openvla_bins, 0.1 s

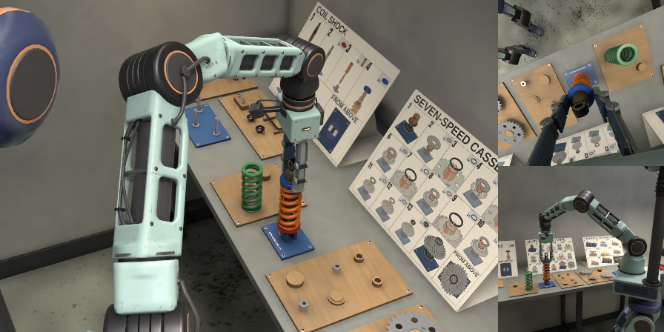R 94 18 1329, -1 77 64, -29 -61 73, 49. Base. Camera 1053, 1 -77 -64

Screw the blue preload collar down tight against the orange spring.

128 128 128 128 140 138 71 128 128 128
